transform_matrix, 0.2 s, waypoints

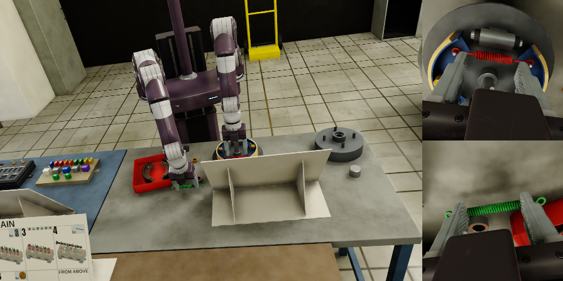R 455 -146 897, -24 8 -97, -30 -96 0, 71. L 399 91 959, 0 0 -100, -29 -96 0, 65. Base. Camera 1500 -162 1773, -83 12 -55, 23 96 -15
right matrix: 0.925 -0.296 -0.236 0.455 -0.287 -0.955 0.075 -0.146 -0.248 -0.002 -0.969 0.897; gripper: 0.071
left matrix: 0.956 -0.293 0.005 0.399 -0.293 -0.956 -0.001 0.091 0.005 0.000 -1.000 0.959; gripper: 0.065
base: 0.000 0.000 0.000

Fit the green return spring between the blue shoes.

right matrix: 0.922 -0.304 -0.241 0.443 -0.294 -0.953 0.077 -0.112 -0.253 0.000 -0.967 0.937; gripper: 0.061
left matrix: 0.906 -0.423 0.004 0.404 -0.423 -0.906 -0.001 0.110 0.004 -0.001 -1.000 0.979; gripper: 0.036
